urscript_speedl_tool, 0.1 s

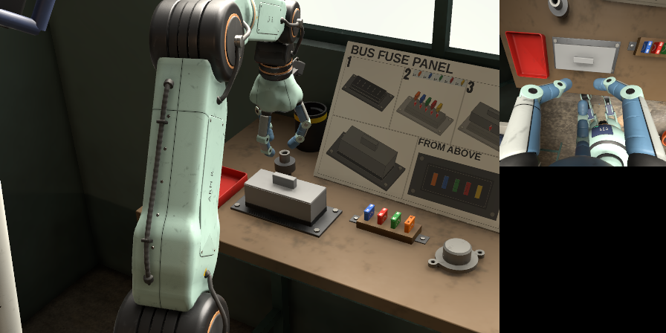R 12 685 1236, -2 99 10, 51 10 -86, 39, tips 0 -27 147, 24 14 147, -24 14 147. Base. Camera 866, -3 51 86, 100 6 0

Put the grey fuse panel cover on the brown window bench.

speedl(in_tool([0.059, -0.042, 0.107, -0.30, -0.08, 0.36]), a=5)
rq_move(185)
set_thumb([0.000, 0.000, 0.000])
set_index([0.000, 0.000, 0.000])
set_middle([0.000, 0.000, 0.000])
set_base([0.000, 0.000, 0.00])
